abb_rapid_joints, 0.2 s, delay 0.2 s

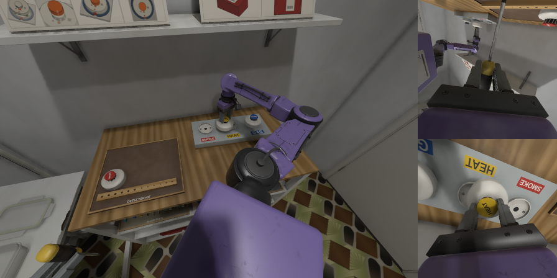R joints 98 116 83 98 -57 -111 41, 283 -648 128, 0 0 -100, 39 92 0, 45. L joints 80 73 75 122 14 -47 -103, 396 81 193, 0 -100 -6, 100 0 0, 28. Torso joints 805. Base. Head -62 49. Camera 86 -69 648, 30 -58 -76, -89 -46 0
T_ROB_R: MoveAbsJ [97.7,115.7,83.4,98.1,-57.1,-110.7,41.4], vmax, fine, tool0;
T_ROB_R: g_MoveTo 44.7;
T_ROB_L: MoveAbsJ [79.6,73.4,75.4,121.6,14.2,-47.4,-103.2], vmax, fine, tool0;
T_ROB_L: g_MoveTo 28.1;
Set_torso [804.9];
Set_base [0.0,0.0,0.0];
Set_head [-62.5,49.1];

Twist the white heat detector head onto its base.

T_ROB_R: MoveAbsJ [99.5,115.9,81.2,91.0,-59.3,-108.8,30.2], vmax, fine, tool0;
T_ROB_R: g_MoveTo 34.7;
T_ROB_L: MoveAbsJ [79.5,73.4,75.4,121.6,14.3,-47.5,-103.2], vmax, fine, tool0;
T_ROB_L: g_MoveTo 18.4;
